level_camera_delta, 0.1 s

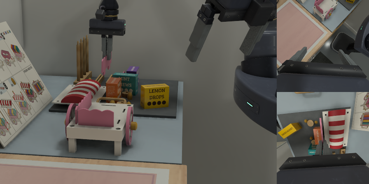R -98 282 1407, -2 100 0, -99 -2 11, 3. L 141 129 719, -25 89 39, 85 0 53, 110. Base. Camera 444, 1 28 96, 100 -2 0

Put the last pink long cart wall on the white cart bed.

R510496446499500499497 L500500500 B500500500
